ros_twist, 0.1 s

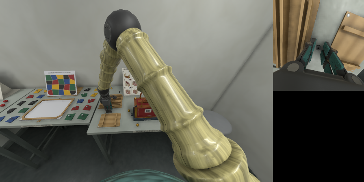R 746 71 19, 0 0 -100, -98 20 0, 25. Base. Camera 134 -23 648, 78 -21 -59, -26 -97 0

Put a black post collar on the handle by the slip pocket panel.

twist: {linear: {x: 0.000, y: 0.000, z: 0.000}, angular: {x: 0.00, y: 0.00, z: 0.00}}
gripper: {position: 0.000}
cmd_vel: {linear: {x: 0.000, y: 0.000}, angular: {z: 0.00}}
